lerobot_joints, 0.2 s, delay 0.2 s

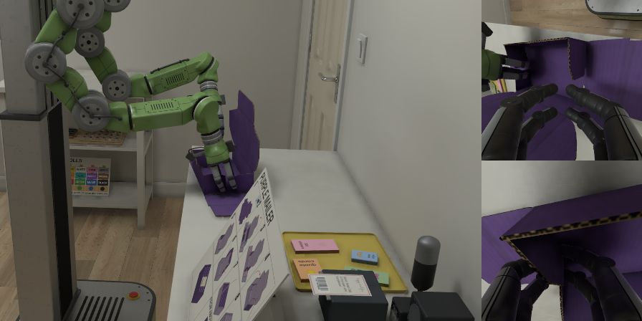R joints -17 -32 58 70 23 -92 -49, 472 -100 24, 33 2 -94, -6 100 0, 0, tips 17 -9 145, 18 4 145, -18 4 144, -18 -7 145. L joints 14 -28 45 92 85 -129 -37, 423 124 115, 19 -58 -79, -10 79 -61, 9, tips 18 12 147, 18 -13 147, -18 -13 146, -18 12 147. Torso joints 736. Base. Camera 473 -1681 689, 2 94 -34, 100 0 5
{"right_j1.pos": -16.7, "right_j2.pos": -32.4, "right_j3.pos": 58.4, "right_j4.pos": 69.8, "right_j5.pos": 22.9, "right_j6.pos": -92.1, "right_j7.pos": -49.1, "right_grip.pos": 0, "right_thumb_x.pos": 17.2, "right_thumb_y.pos": -8.5, "right_thumb_z.pos": 145.0, "right_index_x.pos": 18.4, "right_index_y.pos": 3.5, "right_index_z.pos": 144.9, "right_middle_x.pos": -18.4, "right_middle_y.pos": 4.3, "right_middle_z.pos": 144.3, "right_ring_x.pos": -18.4, "right_ring_y.pos": -7.3, "right_ring_z.pos": 144.7, "left_j1.pos": 13.8, "left_j2.pos": -28.2, "left_j3.pos": 45.4, "left_j4.pos": 92.5, "left_j5.pos": 85.1, "left_j6.pos": -129.0, "left_j7.pos": -36.8, "left_grip.pos": 7, "left_thumb_x.pos": 18.1, "left_thumb_y.pos": 12.2, "left_thumb_z.pos": 146.9, "left_index_x.pos": 18.4, "left_index_y.pos": -12.8, "left_index_z.pos": 146.7, "left_middle_x.pos": -18.4, "left_middle_y.pos": -12.9, "left_middle_z.pos": 146.4, "left_ring_x.pos": -18.4, "left_ring_y.pos": 12.5, "left_ring_z.pos": 146.9, "t1.pos": 736.5, "forward.pos": 0.0, "left.pos": 0.0, "turn_left.pos": 0.0}

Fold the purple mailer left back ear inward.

{"right_j1.pos": -16.4, "right_j2.pos": -31.6, "right_j3.pos": 57.4, "right_j4.pos": 68.6, "right_j5.pos": 22.8, "right_j6.pos": -91.3, "right_j7.pos": -49.1, "right_grip.pos": 0, "right_thumb_x.pos": 18.5, "right_thumb_y.pos": 21.8, "right_thumb_z.pos": 124.3, "right_index_x.pos": 18.4, "right_index_y.pos": -37.3, "right_index_z.pos": 110.1, "right_middle_x.pos": -18.9, "right_middle_y.pos": -36.4, "right_middle_z.pos": 112.0, "right_ring_x.pos": -18.4, "right_ring_y.pos": 34.7, "right_ring_z.pos": 112.3, "left_j1.pos": 25.2, "left_j2.pos": -26.7, "left_j3.pos": 47.4, "left_j4.pos": 87.9, "left_j5.pos": 91.6, "left_j6.pos": -137.7, "left_j7.pos": -41.2, "left_grip.pos": 7, "left_thumb_x.pos": 18.1, "left_thumb_y.pos": 11.7, "left_thumb_z.pos": 146.4, "left_index_x.pos": 18.4, "left_index_y.pos": -12.4, "left_index_z.pos": 146.6, "left_middle_x.pos": -18.4, "left_middle_y.pos": -12.8, "left_middle_z.pos": 146.7, "left_ring_x.pos": -18.4, "left_ring_y.pos": 12.4, "left_ring_z.pos": 146.9, "t1.pos": 735.7, "forward.pos": 0.2, "left.pos": 0.0, "turn_left.pos": 0.0}
